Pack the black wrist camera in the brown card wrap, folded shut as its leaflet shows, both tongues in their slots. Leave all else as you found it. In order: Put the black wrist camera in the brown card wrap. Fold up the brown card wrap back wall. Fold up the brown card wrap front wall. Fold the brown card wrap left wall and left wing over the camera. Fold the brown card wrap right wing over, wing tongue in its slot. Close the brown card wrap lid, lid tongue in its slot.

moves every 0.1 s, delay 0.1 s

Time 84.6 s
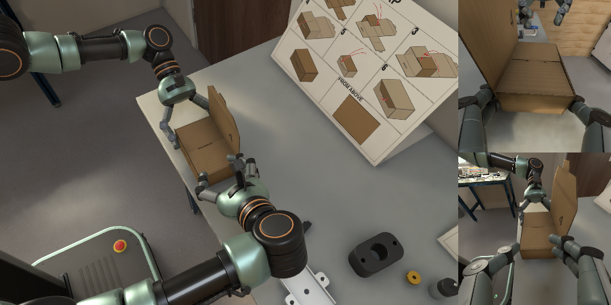C559 R494645331461550577589500545047t500468646i512530647m488534647e445610252 L477667367541547422411500454089t500552645i512447647m488447648e388609376

R525474511m500496499
R511479523
R497484531500501500500
R489490529
R485493523
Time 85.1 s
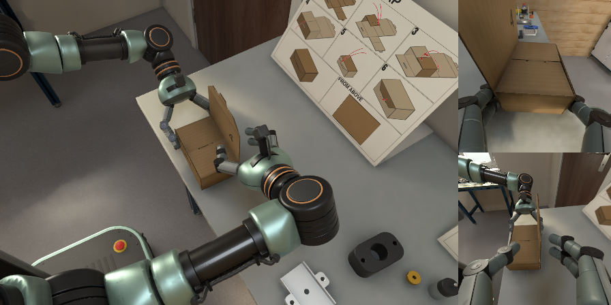C559 R499635343461550577589500545045t500468646i512530647m488531646e450608263 L477667367541547422411500454089t500552645i512447647m488447648e388609376

R477496508
R469499494
R465504489
R464509491
R466515494
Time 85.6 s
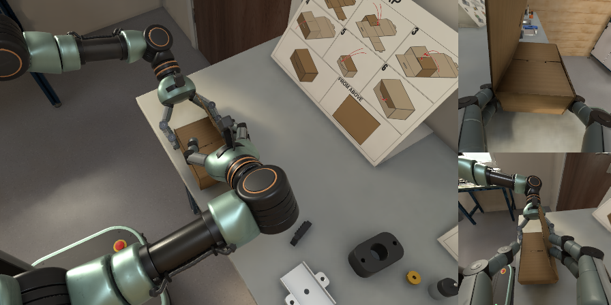C559 R483637342462550578590500544046t500468646i512530647m488532646e435613261 L476667366541547422411500454089t500553645i512447647m488447648e388609376

R470520496
R475525498m500498500
R481526501
R487523503m500497500
R492519505
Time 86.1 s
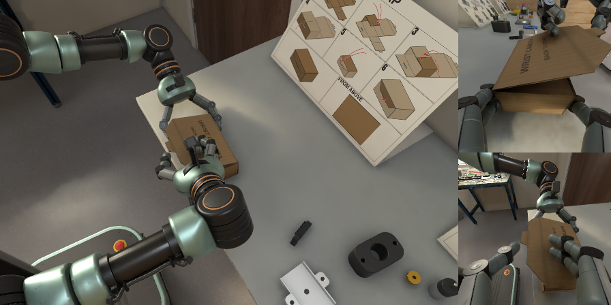C559 R472649342462550578590500545046t500468646i512530647m488531646e423614260 L477667367541547422411500454089t500553645i512447647m488447648e388609377

R496512506
R499506505
R500502502
Rm500500501
Rm500501501
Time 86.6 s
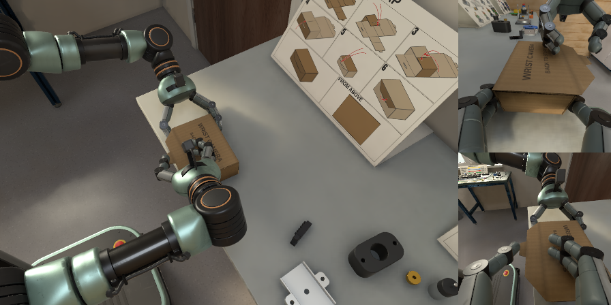C559 R471653344462550577590500545044t500468646i512530647m488529647e423614262 L477667367541547422411500454089t500553645i512447647m488447647e388609377

hold
R499500500501500498500m500502500
R496504502506500488500
R493507503512500478500
R493507502512501476500m500502500
R496506500510501479500m500501500
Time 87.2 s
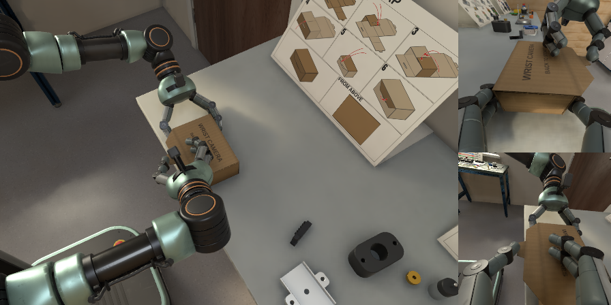C559 R469656345475548584586471542046t500468645i512530647m488531647e414614260 L477667367541547422411500454089t500553645i512447647m488447647e388609376

R499505499509500483500t500501500
R502504500507500487500
R504503501504500491500
R504502502503500494500
R505500503
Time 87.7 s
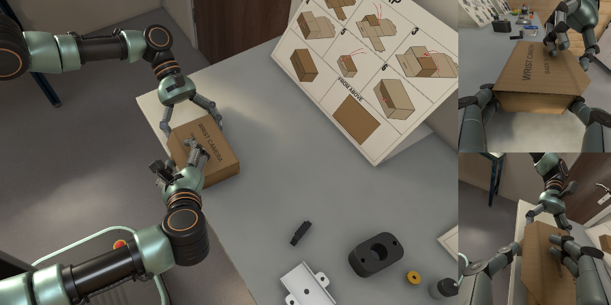C559 R471658346485543589577448538046t500468646i512530647m488531647e411614258 L477667367541547422411500454089t500552645i512447647m488447647e388609377

R506499503t500502500
R506499503
R504499502
R499501499503500494500m500499500
R493503496506500487500
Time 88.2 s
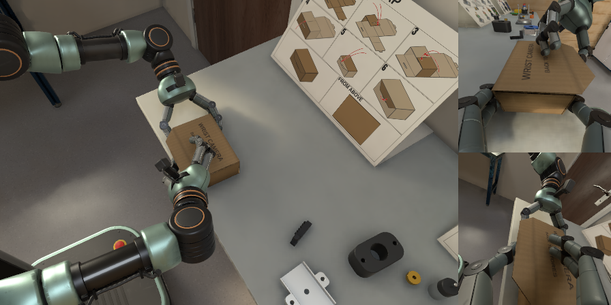C559 R473658347487541590574444537045t500468646i512530647m488532647e412614259 L477667367541547422411500454089t500552645i512447646m488447647e388609376

R486503493
R485499493499500502500t500500499
R490494495493500515500t500499500
R497491498488500526500m500498499
R505489502485500530500m500497499
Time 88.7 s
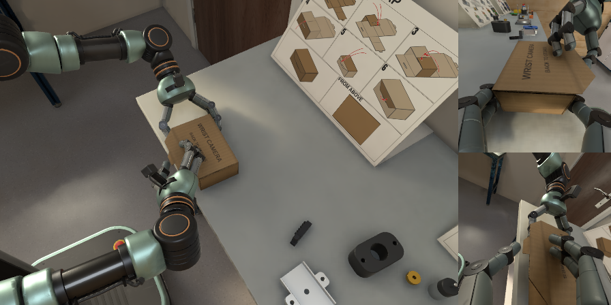C559 R468657345481545587581456540045t500469645i512530647m488531647e410614258 L476667366541547422411500454089t500552645i512447646m488447647e388609377

R510490505485500529500
R514493507491500518500
R515497507
R510499505m500501500
Rm500501501
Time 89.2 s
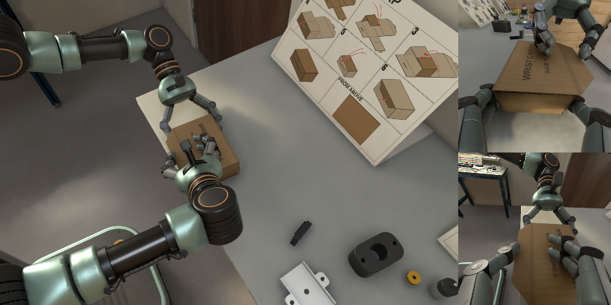C559 R474654348468549581589486544044t500468646i512530647m488528646e423614264 L477667367541547422411500454089t500552645i512447646m488447647e388609376

R499499499m500502501
hold
R498499499
R492500496m500501500
R486500493501500498500
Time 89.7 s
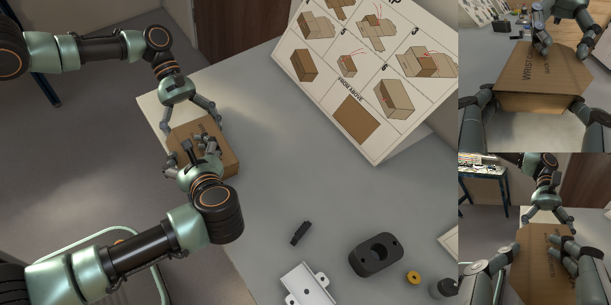C559 R473654347468549581589485544045t500468646i512530647m488531647e422614263 L477667367541547422411500454089t500552645i512447646m488447647e388609376

R484502492504500490500
R487505493508500483500
R491507496511500480500
R496506498510500480500m500499500
R502503501506500488500
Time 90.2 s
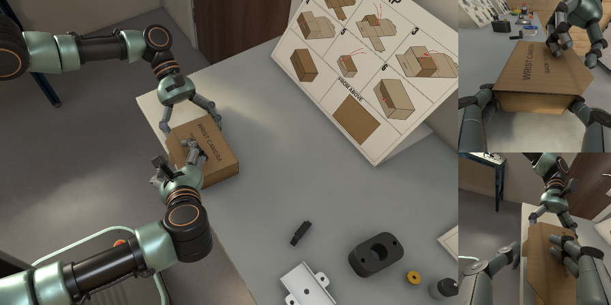C559 R468657345482545588580455540045t500468646i512530647m488531647e409614258 L476667367541547422411500454089t500552645i512447646m488447647e388609377

R507500503
R508499504500500501500m500499500
R506499503498500503500
R506498503498500504500
R506498503498500504500t500502500m500499500
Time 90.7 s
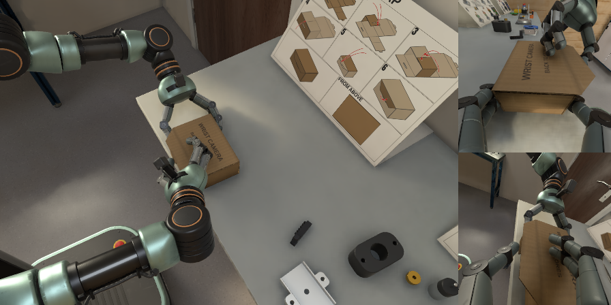C559 R472657347482545588580455540047t500467646i512530647m488531647e413614259 L477667367541547422411500454089t500552645i512447646m488447647e388609377

hold
R500499500t500503499
R493501496502500497500
R487501493502500495500t500504499
R488498494497500505500m500498499
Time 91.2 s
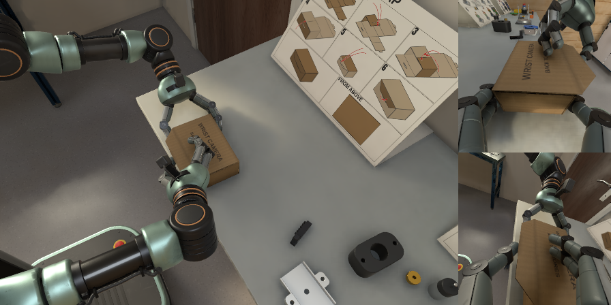C559 R470657346483545588579453539045t500469645i512530647m488532647e411614258 L477667367541547422411500454089t500552645i512447646m488447647e388609376

R495493498492500517500t500501500
R503492502489500522500t500499500
R508493504489500521500m500498500
R512495505494500513500m500499500
R513498506498500504500
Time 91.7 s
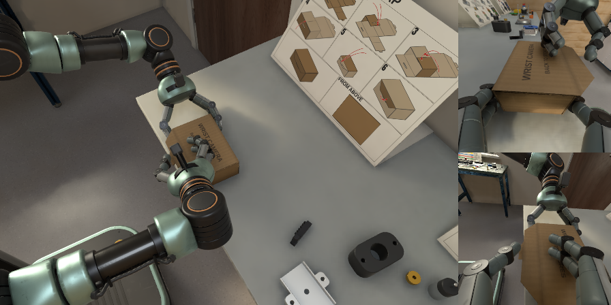C559 R472654347468549581589486544043t500469645i512530647m488529646e421614263 L477667367541547422411500454089t500552645i512447646m488447647e388609377

R507499503
Rm500501500
Rm500502501
hold
R500500500501500498500m500502501
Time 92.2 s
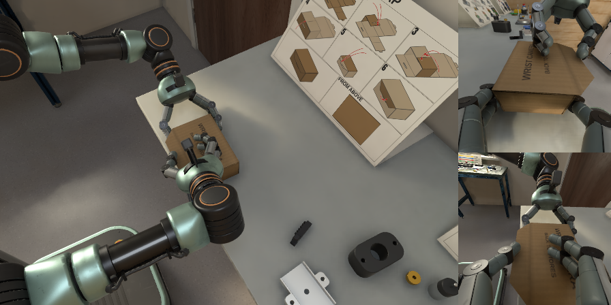C559 R474654348468550581589486544044t500469645i512530647m488529646e423614264 L477667367541547422411500454089t500552645i512447646m488447647e388609376

R499503499505500490500m500502500
R497505499509500482500m500502500
R497506498510500480500m500501500
R498506498509500481500t500499501
R499506499508500484500m500499500
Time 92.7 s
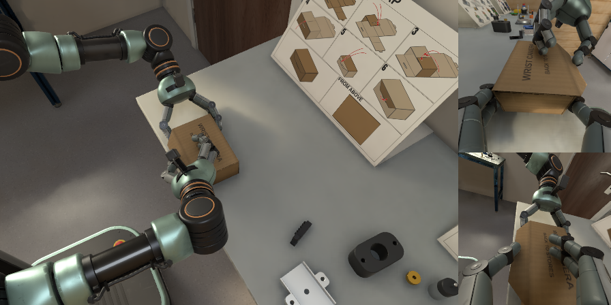C559 R474656347481545587581457540044t500470645i512530647m488531647e416614260 L477667367541547422411501454089t500552645i512447646m488447647e388609376

R500506500507500486500
R501505500506500487500t500498501
R501503500505500489500
R501502500503501493500
R501500500t500498500
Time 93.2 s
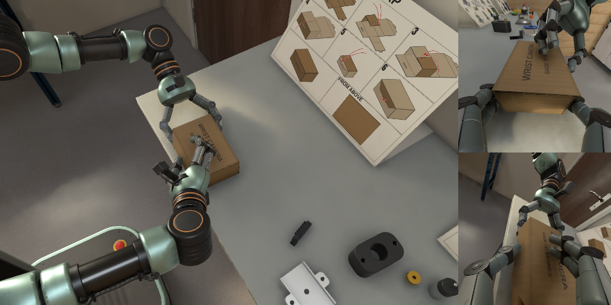C559 R474658348490540591570438535045t500469646i512530647m488531647e412614258 L477667367541547422411501454089t500552645i512447646m488447647e388609377

R501497501500500500500
R501494501499500502500
R501492501499500503500
R501491501t500501500
Rt500502500
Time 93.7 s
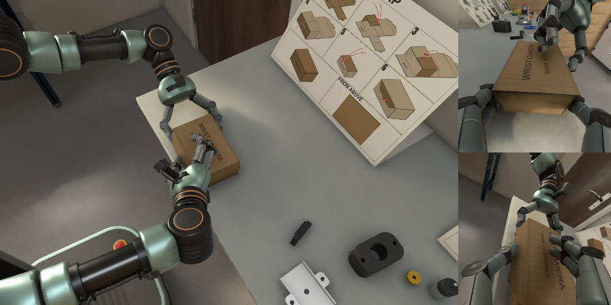C559 R475656348488540591572440536048t500465646i512530647m488531647e413614259 L477667367541547422411500454089t500552645i512447646m488447647e388609377

R500496500500500500500t500504500
hold
Rt500505499
R500500500t500505499
R500503500501500498500t500506499
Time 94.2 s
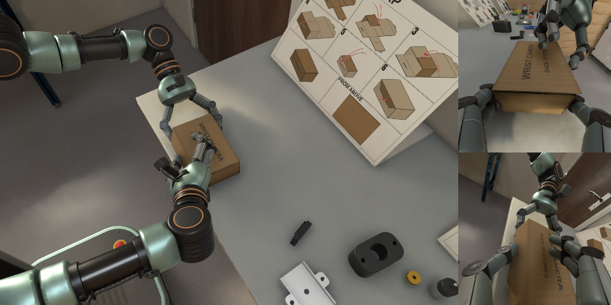C559 R474656348488541591572441536047t500466646i512530647m488531647e413614259 L477667367541547422412500453089t500552645i512447646m488447647e388609377

R499507500502500496500
R499508499504501493500t500506499
R498508499505501491500
R498506499505500489500 L498499499
R498504499505500489500t500499500
